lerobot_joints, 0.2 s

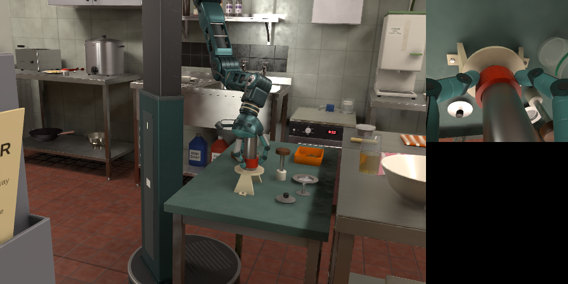R joints 96 31 60 -27 -79 -112, 6 -477 895, 17 5 -98, 93 32 18, 51, tips 0 -33 152, 29 17 152, -29 17 152. Torso joints 803. Base. Camera -676 -1467 1278, 46 85 -26, 88 -47 3
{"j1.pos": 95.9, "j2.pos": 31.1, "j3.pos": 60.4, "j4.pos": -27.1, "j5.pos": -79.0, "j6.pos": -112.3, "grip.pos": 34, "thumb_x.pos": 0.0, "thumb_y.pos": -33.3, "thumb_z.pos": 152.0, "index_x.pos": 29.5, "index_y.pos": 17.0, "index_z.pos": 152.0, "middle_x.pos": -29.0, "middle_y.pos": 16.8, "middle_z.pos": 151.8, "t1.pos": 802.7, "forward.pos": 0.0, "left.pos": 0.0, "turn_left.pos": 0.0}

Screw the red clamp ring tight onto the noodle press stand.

{"j1.pos": 95.2, "j2.pos": 34.2, "j3.pos": 54.5, "j4.pos": -30.1, "j5.pos": -90.5, "j6.pos": -85.7, "grip.pos": 24, "thumb_x.pos": 0.0, "thumb_y.pos": -22.9, "thumb_z.pos": 149.0, "index_x.pos": 17.0, "index_y.pos": 9.5, "index_z.pos": 148.0, "middle_x.pos": -17.5, "middle_y.pos": 10.3, "middle_z.pos": 147.8, "t1.pos": 802.6, "forward.pos": 0.4, "left.pos": 0.0, "turn_left.pos": 0.0}
